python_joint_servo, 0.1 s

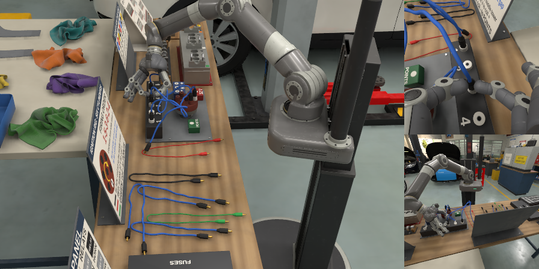R joints 38 59 18 68 -8 100 -62, 646 -126 111, -9 73 -68, 99 1 -12, 8, tips 0 -18 158, 30 94 176, 0 14 161, -30 95 176. Torso joints 812. Base. Camera 198 1501 1171, 11 -79 -60, -99 -17 3
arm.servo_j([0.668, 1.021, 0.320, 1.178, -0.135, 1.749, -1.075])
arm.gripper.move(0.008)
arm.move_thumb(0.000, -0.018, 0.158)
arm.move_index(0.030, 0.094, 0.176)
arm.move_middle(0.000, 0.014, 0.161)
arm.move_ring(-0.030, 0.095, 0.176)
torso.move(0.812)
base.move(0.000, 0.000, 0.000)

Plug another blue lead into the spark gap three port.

arm.servo_j([0.668, 1.035, 0.322, 1.165, -0.142, 1.762, -1.083])
arm.gripper.move(0.000)
arm.move_thumb(0.000, -0.001, 0.148)
arm.move_middle(0.000, -0.011, 0.143)
arm.move_ring(-0.030, 0.095, 0.177)
